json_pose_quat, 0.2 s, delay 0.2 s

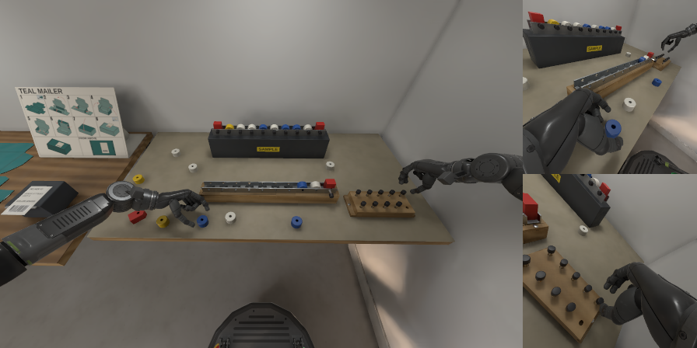R 493 -505 95, 5 -1 -100, 97 24 4, 27, tips 15 26 124, 24 68 126, 6 68 126, -10 40 66, -22 39 59. L 411 206 42, -38 -64 -67, -86 51 0, 35, tips 15 -12 124, 15 -81 125, 7 -43 74, -10 -40 66, -22 -39 60. Base. Head 0 45. Camera 91 -1 586, 68 0 -73, 0 -100 0
{"right": {"position": [0.493, -0.505, 0.095], "rotation": [0.022, 0.617, 0.787, 0.010], "gripper": 0.027, "thumb": [0.015, 0.026, 0.124], "index": [0.024, 0.068, 0.126], "middle": [0.006, 0.068, 0.126], "ring": [-0.010, 0.040, 0.066], "little": [-0.022, 0.039, 0.059]}, "left": {"position": [0.411, 0.206, 0.042], "rotation": [0.354, 0.451, -0.794, 0.202], "gripper": 0.035, "thumb": [0.015, -0.012, 0.124], "index": [0.015, -0.081, 0.125], "middle": [0.007, -0.043, 0.074], "ring": [-0.010, -0.040, 0.066], "little": [-0.022, -0.039, 0.060]}, "base": [0.000, 0.000, 0.000], "head": [-0.001, 0.783]}

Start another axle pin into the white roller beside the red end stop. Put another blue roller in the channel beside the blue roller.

{"right": {"position": [0.495, -0.510, 0.081], "rotation": [-0.018, 0.647, 0.762, 0.018], "thumb": [0.015, 0.025, 0.124], "index": [0.024, 0.067, 0.126], "ring": [-0.010, 0.040, 0.065]}, "left": {"position": [0.411, 0.206, 0.041], "rotation": [0.354, 0.450, -0.794, 0.202]}}
